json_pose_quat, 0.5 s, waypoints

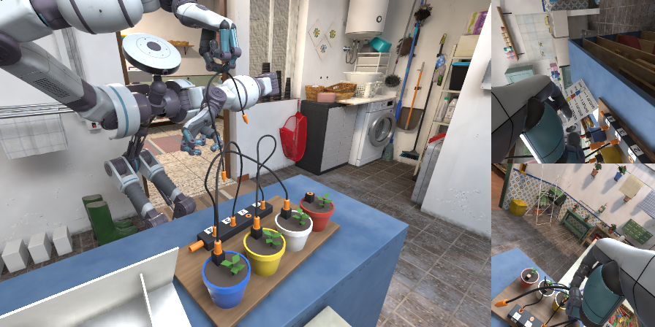R 757 -239 430, 18 -2 -98, 98 -9 18, 0, tips 24 48 134, 28 65 136, 9 55 79. L 672 -223 194, 81 -36 -47, 41 91 1, 17, tips 24 -32 133, 25 -84 135, 9 -55 93. Base. Camera 1166 -744 455, -51 76 -39, 83 56 0
{"right": {"position": [0.757, -0.239, 0.430], "rotation": [0.066, 0.735, 0.673, 0.061], "gripper": 0.000, "thumb": [0.024, 0.048, 0.134], "index": [0.028, 0.065, 0.136], "middle": [0.009, 0.055, 0.079]}, "left": {"position": [0.672, -0.223, 0.194], "rotation": [0.506, 0.184, 0.836, -0.103], "gripper": 0.017, "thumb": [0.024, -0.032, 0.133], "index": [0.025, -0.084, 0.135], "middle": [0.009, -0.055, 0.093]}, "base": [0.000, 0.000, 0.000]}

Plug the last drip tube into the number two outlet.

{"right": {"thumb": [0.028, 0.071, 0.119], "index": [0.033, 0.044, 0.121]}, "left": {"position": [0.737, -0.241, 0.189], "rotation": [0.505, 0.201, 0.833, -0.108], "gripper": 0.016, "thumb": [0.023, -0.032, 0.133]}}
